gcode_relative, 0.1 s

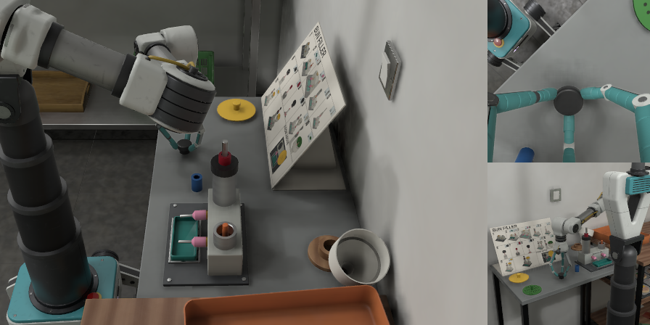R 369 104 -5, 0 0 -100, 97 26 0, 32, tips 0 -23 198, 19 12 198, -18 11 198. Camera 397 -1047 897, 9 76 -64, 100 -9 3

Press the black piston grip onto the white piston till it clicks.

G91 G1 X3.9 Y-11.7 Z16.9 A0.0 B0.0 C0.0 S16.9
